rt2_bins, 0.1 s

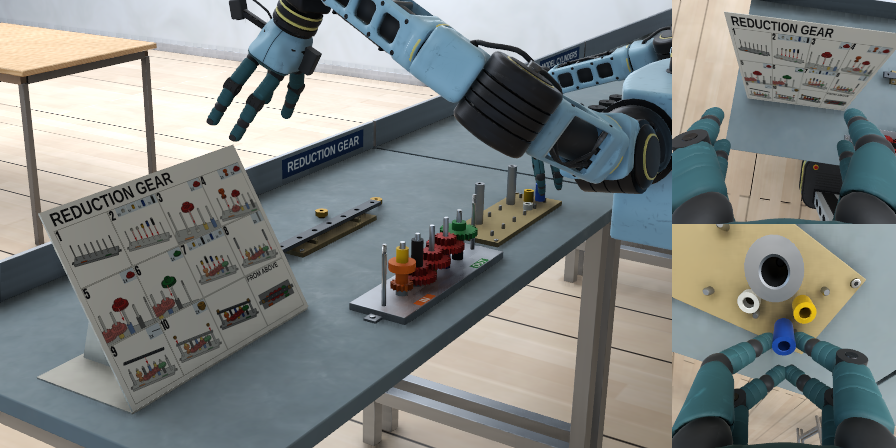R 463 -498 52, -15 -8 -99, 49 -87 0, 14, tips 18 -15 130, 19 15 131, -19 7 128, -19 -4 127. L 488 464 402, 47 6 -88, 13 -99 0, 112, tips 19 66 131, 19 -66 131, -19 -66 131, -19 66 131. Base. Camera -375 1531 733, 53 -78 -34, -83 -56 0

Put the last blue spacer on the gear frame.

0 128 136 136 128 128 127 255 128 128 128 128 128 128 128 128 128 128 128 128 128 128 128 128 128 128 0 128 128 128 128 128 128 128 128 128 128 128 128 128 128 128
